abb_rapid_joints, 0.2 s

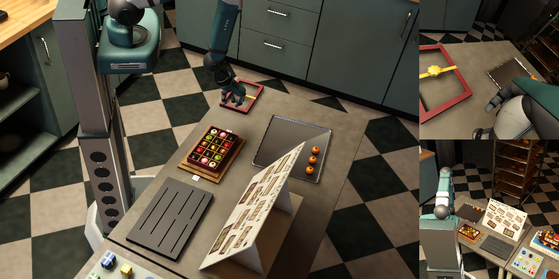R joints -3 61 130 -38 15, 419 44 96, -17 14 -98, 97 -15 -19, 20, tips 15 22 124, 16 71 125, 6 43 74. Torso joints 860. Base. Camera 228 -1265 1231, 6 70 -71, 100 -6 2
MoveAbsJ [-3.3,61.1,130.3,-38.2,14.6], vmax, fine, tool0;
g_MoveTo 19.6;
Set_thumb [15.3,22.3,124.0];
Set_index [15.6,70.6,125.0];
Set_middle [6.2,43.1,74.1];
Set_torso [859.8];
Set_base [0.0,0.0,0.0];

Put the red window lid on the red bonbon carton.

MoveAbsJ [-10.5,63.4,126.9,-42.3,20.9], vmax, fine, tool0;
g_MoveTo 23.5;
Set_thumb [15.2,20.4,124.0];
Set_index [15.4,73.8,125.1];
Set_middle [6.2,44.2,74.5];
Set_base [-0.2,0.0,0.0];
